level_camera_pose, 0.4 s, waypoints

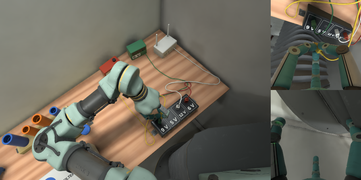R 477 1166 -42, -1 99 12, -40 -11 91, 142, tips 0 -82 147, 71 41 147, -71 41 147. L 23 606 175, 42 89 -19, 2 20 98, 8, tips 0 14 145, 6 -3 144, -13 -8 145. Camera 1539, -10 90 42, 99 11 0
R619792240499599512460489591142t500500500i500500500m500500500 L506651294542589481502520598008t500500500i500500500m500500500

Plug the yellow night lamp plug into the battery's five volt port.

R619792239 L513663300553584488545484588000t499493496i500501500m506508496
